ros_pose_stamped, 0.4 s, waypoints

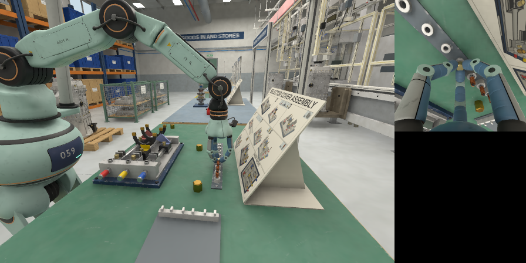R 630 57 830, 0 -1 -100, 35 -94 1, 8, tips 0 -13 146, 11 6 146, -8 5 146. Base. Camera 646 -556 1120, -14 95 -29, 99 14 -2
pose: {position: {x: 0.6298, y: 0.0568, z: 0.8295}, orientation: {x: 0.984, y: 0.178, z: 0.001, w: 0.003}}
gripper: {position: 0.0075}
thumb: {thumb_x: 0.0000, thumb_y: -0.0130, thumb_z: 0.1461}
index: {index_x: 0.0110, index_y: 0.0062, index_z: 0.1463}
middle: {middle_x: -0.0084, middle_y: 0.0048, middle_z: 0.1460}
base: {forward: 0.0000, left: 0.0000, turn_left: 0.000}

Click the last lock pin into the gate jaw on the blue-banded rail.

pose: {position: {x: 0.6265, y: 0.0557, z: 0.8424}, orientation: {x: 0.985, y: 0.174, z: -0.005, w: 0.003}}
gripper: {position: 0.0000}
thumb: {thumb_x: 0.0000, thumb_y: 0.0035, thumb_z: 0.1372}
index: {index_x: -0.0099, index_y: -0.0059, index_z: 0.1324}
middle: {middle_x: 0.0103, middle_y: -0.0063, middle_z: 0.1324}
base: {forward: 0.0001, left: 0.0001, turn_left: 0.000}
